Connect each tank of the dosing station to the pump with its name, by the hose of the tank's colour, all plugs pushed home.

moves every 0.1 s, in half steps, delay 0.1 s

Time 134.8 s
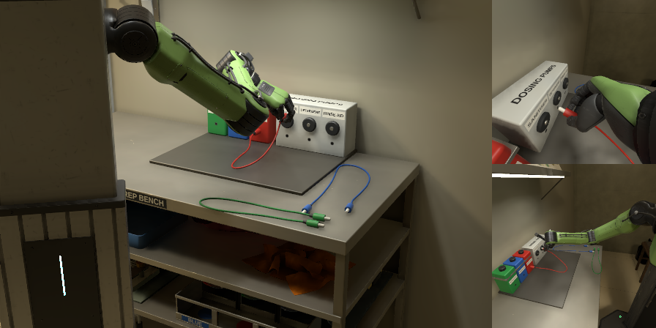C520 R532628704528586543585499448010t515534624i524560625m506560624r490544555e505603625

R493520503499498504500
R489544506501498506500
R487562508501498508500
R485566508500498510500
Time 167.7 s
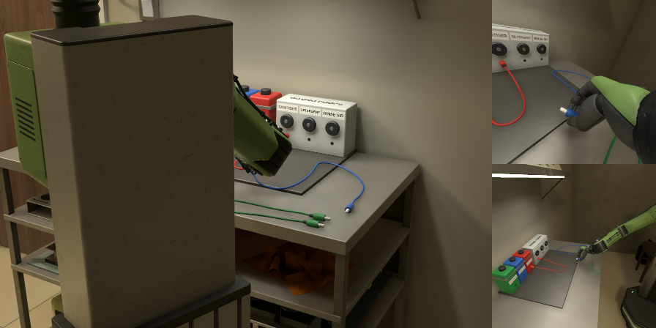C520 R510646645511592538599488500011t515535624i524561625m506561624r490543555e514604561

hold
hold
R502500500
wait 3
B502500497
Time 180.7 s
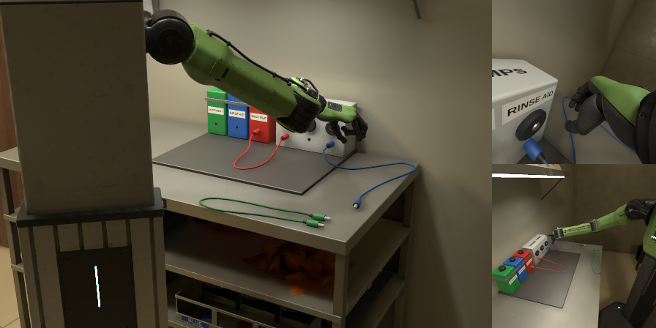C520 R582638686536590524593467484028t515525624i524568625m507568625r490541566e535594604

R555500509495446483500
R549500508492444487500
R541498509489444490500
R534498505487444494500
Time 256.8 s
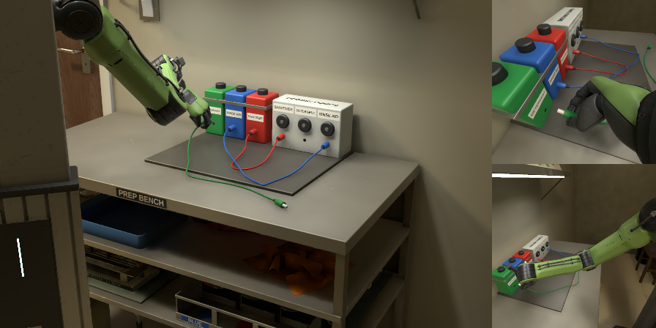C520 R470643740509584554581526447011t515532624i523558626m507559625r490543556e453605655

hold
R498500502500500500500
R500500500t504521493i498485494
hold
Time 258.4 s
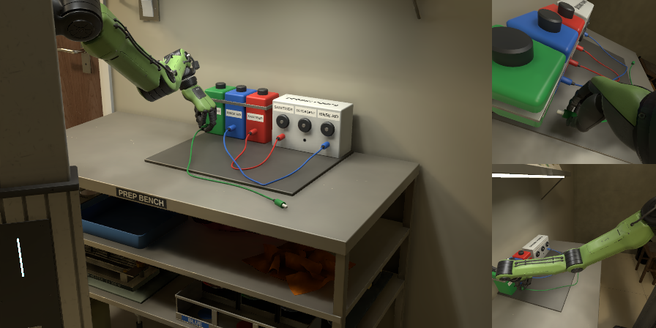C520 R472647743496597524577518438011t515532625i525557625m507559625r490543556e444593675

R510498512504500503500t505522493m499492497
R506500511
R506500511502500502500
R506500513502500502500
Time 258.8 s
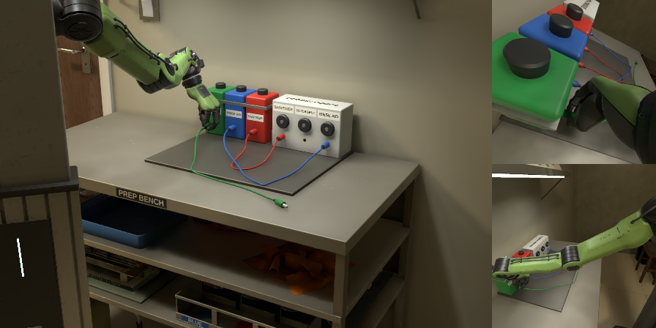C520 R475647747493597525576522439011t515532625i525557625m506559625r490543556e443589679

R506500515504500503500
R504498513t506525491i496483493m499491496
Rt507528489i495482492m499489495
R499500506t507530487i495480491m499488494
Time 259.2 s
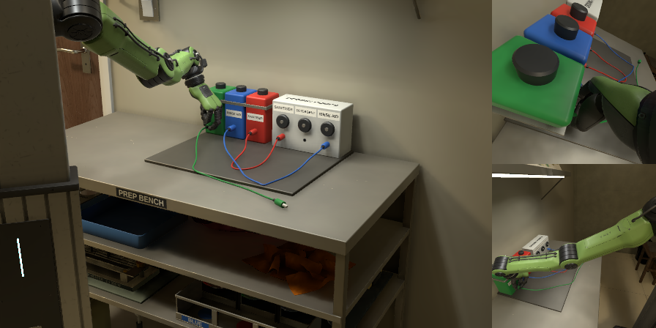C520 R476647749491596526575524439011t515532625i525557626m506559625r490543556e443587681

Rm500488494
hold
R498498510502498500500
Rt503515495i493490496m500494498
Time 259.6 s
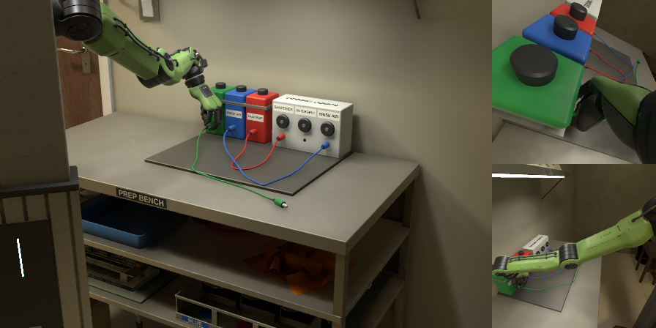C520 R476647749491596526575524438009t516533625i530556625m505558625r490543556e443587681

R497498508t499500500i500499500m499500500
Rt500498500i501501500m499501500
Rt500497500i502502499m500502499
Rt501496500i500503499m500503499
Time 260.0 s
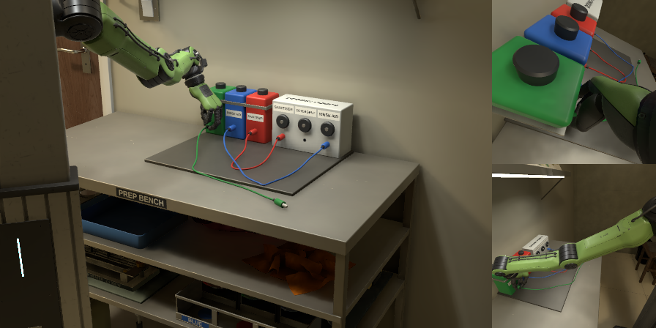C520 R476647749491596526575524439012t515532625i531558626m505560625r490543556e443587681

R500500502t501495500i499508499m501506500r500499502
Rt500497500i496508500m501506501r500499505
R500500500500500500500i495506500m502505501r500499505
R500500500500498500500t499501500i496501500m501500500r500499506
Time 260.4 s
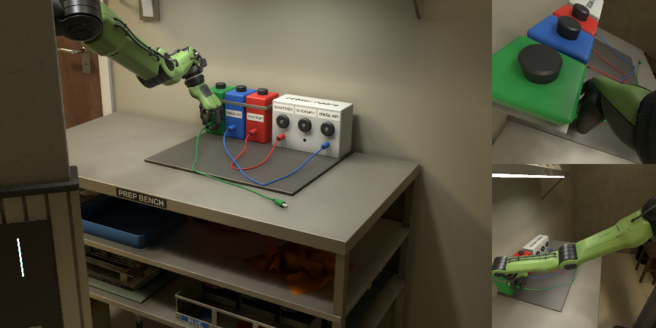C520 R476647750491596526576524439024t516527625i530565625m505566625r490542558e443587681

R498498500500496500500i497499500r500499505
R499500496498492498500m500498500r500499504
R495500493496486497500i498499500
R495500491496486497500
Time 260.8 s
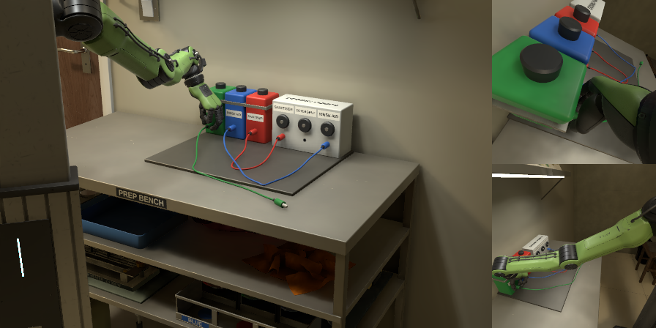C520 R476647750490596525578523441024t515528625i525567625m506566625r490541565e443588680

R495500493496488499500
Rt500506500i500496501m500495500
hold
R500498502t500506500i500495500m500494500
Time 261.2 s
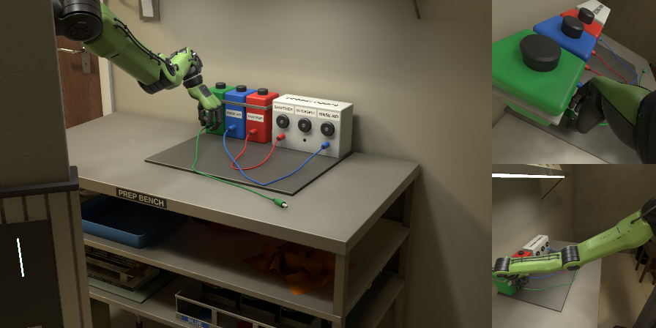C520 R475647748489597522582521447023t515528625i524566625m506566625r490540566e444590678

Rt500505500i500493500m500494500
Rt500500499i500498500m500494500
R500500500i500498499m500497499
Rt502521493i498489496m499492496r500500499
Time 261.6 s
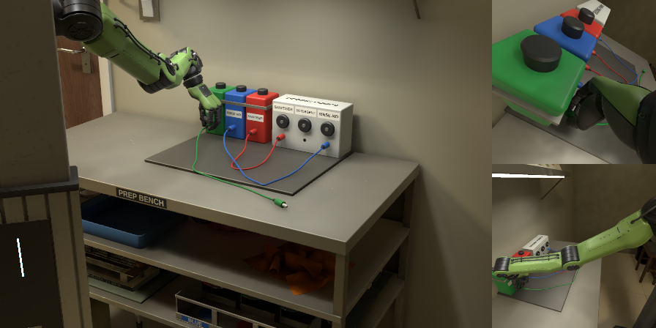C520 R475647748489597522582521447012t514533625i524561627m506558626r490540566e444590678

Rt505539482i497480492m499485491r500500497
Rt507544476i496478490m499482489
Ri495477490m498481489r500500497
R499498504t508546472i494474488m498478487r500500497
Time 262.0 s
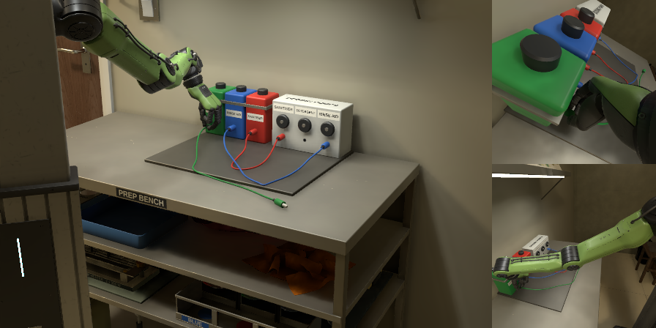C520 R475647748489597522582521447008t515536624i525560626m506557625r490540563e444590678

R501498508502498502500t508546471i496473487m499478486
R502498512t508547470i497472487m497477486r500500497
R501498516504500503500
R503500521504500503500r500501497
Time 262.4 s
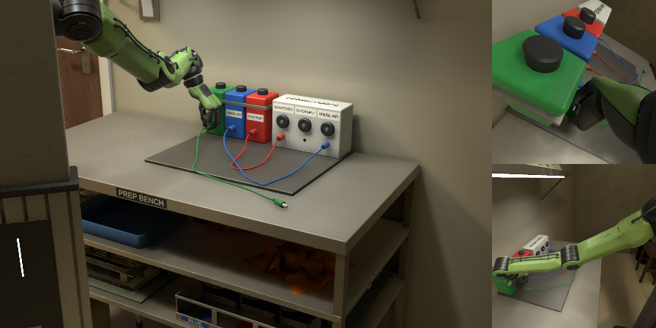C520 R475647748488597522582522448008t514536624i524561626m506557625r490541560e444589679

R502500523506498503500
R500498526
R499496528506498503500m498476486r500501499
R499494528
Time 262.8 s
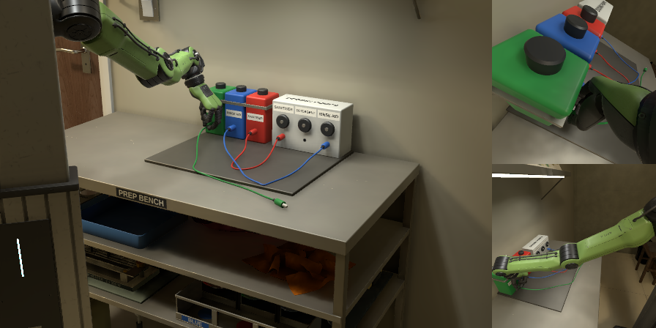C520 R475647749486596523581524447008t514537624i524561626m507558625r490541557e443586681

R500496522
hold
R499496520
R499496520
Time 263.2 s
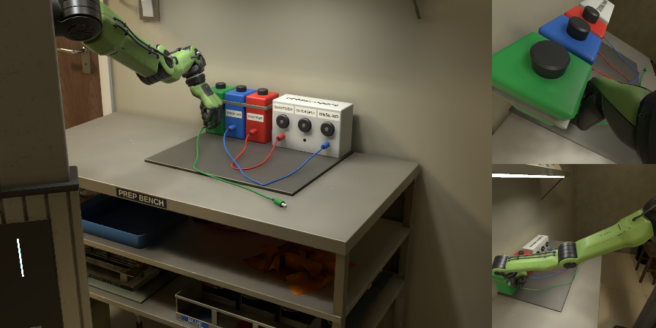C520 R475647750485596523581525447007t514538624i524562626m505558626r490542556e443585682

hold
R499496520
R499496518t508541475i496473488m499478487
R500498512505496497500t504521490i498487494m500492494r500499504
R499500506503496496500t502494500i501504499m501508499r500499505
R502500500501498496500t501484501i502509499m501514500r500499505
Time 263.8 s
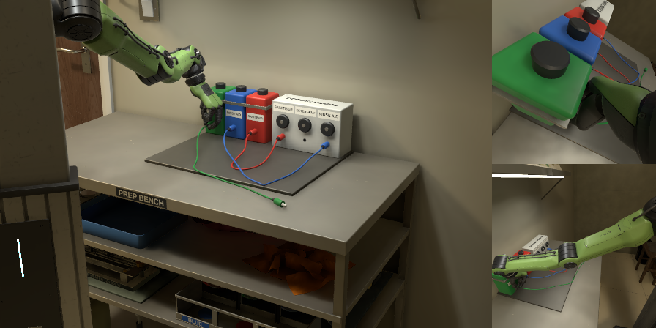C520 R475647750486596522581525447008t514538623i522563626m506558626r490542557e443586682

R502500498t501481501i501509499m501514500r500499506
Ri500508500m500510501r500499505
R500500498t500495500i500503500m500502500
Ri500499500
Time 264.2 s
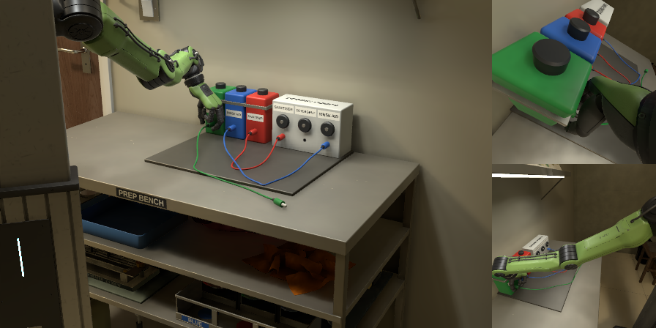C520 R475647750488597523582523448037t515521624i524573625m507574625r490540565e443588680

R497488495501500496500t500502500i500498500
R492464485499500494500m500499500
R486454471502498488500
R480458458509496481500
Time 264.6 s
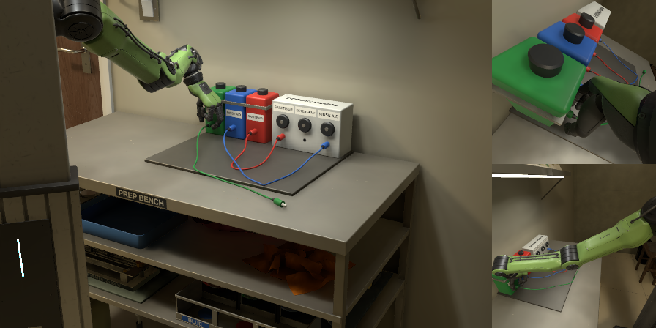C520 R475644749490597522583521448036t515521624i524572625m506573625r490540566e445590678

R475470457515498482500
R470480483513512494500
R468488513509524508500
R466492533504532513500
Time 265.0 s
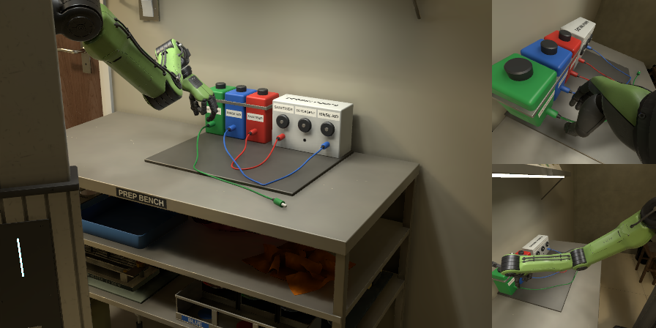C520 R471636742500595531584517448036t515521624i524572625m506573625r490540566e449598668

R468496535501534516500
R467502527497534516500
R467508519496534513500
R464512510492532513500
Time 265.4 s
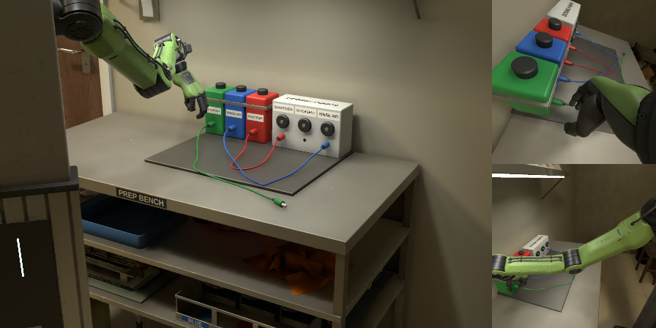C520 R464636749498595532567525430036t515521624i524572625m506572625r490540566e441592678

R461514504490534511500
R458514497487534508500
R455516489485532508500
R453518478481530505500
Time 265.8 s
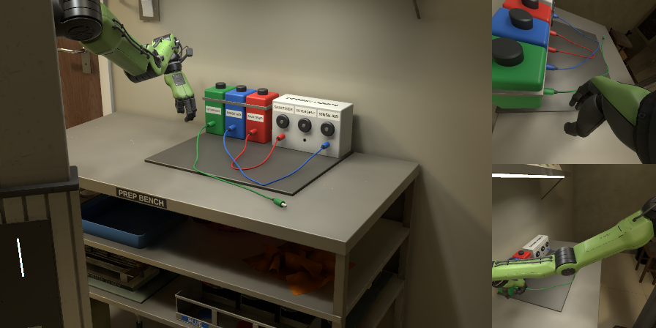C520 R455639750497597526545524414036t515522624i524572625m506572625r490540566e433583687

R451520468479530503500
R450524457476526500500
R453524452474522500500
R461520453476516500500
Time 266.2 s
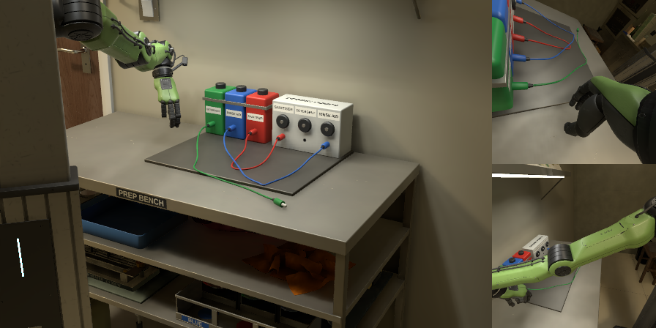C520 R445643743499599511525511404036t515521624i524572625m506572625r490540566e426576693

R472512463482510499500
R487506480
R497502493496502499500
R500500498
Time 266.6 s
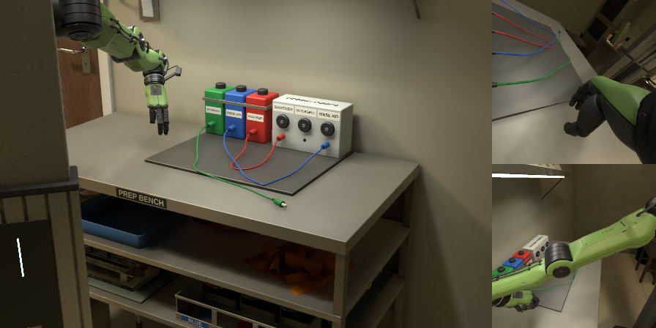C520 R439646735501600499517498401036t515522624i524572625m506572625r490540566e422573694

hold
R500496500
R500486500e500482502
R500470500e500464502
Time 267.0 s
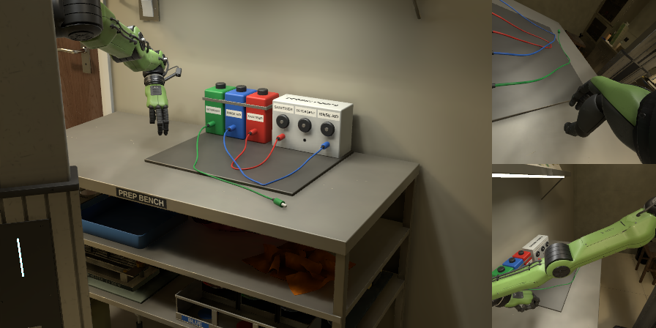C520 R439646734501600498516498401036t515522624i524572625m506572625r490540566e422573694

R500456500e500454502
R500452500e500454500
R500458500e500454500
R500472500e500466500
